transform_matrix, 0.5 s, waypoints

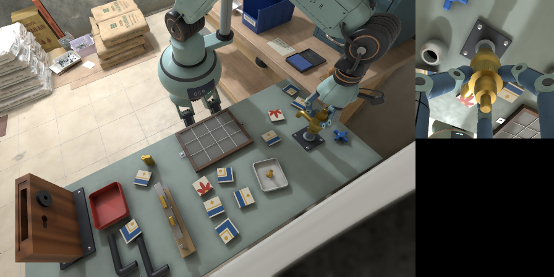R 536 215 127, 0 0 -100, 9 -100 0, 31, tips 0 -23 146, 21 13 146, -19 11 145. Base. Camera 757 -217 642, -51 15 -85, 41 91 -9
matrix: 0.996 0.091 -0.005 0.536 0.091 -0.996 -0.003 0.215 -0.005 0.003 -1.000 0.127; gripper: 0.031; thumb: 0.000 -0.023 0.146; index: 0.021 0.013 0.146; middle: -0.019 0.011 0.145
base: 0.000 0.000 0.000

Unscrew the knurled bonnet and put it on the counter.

matrix: 0.432 0.902 -0.001 0.538 0.902 -0.432 -0.006 0.215 -0.006 0.002 -1.000 0.127; gripper: 0.016; thumb: 0.000 -0.006 0.138; index: 0.001 -0.006 0.133; middle: 0.003 0.004 0.134
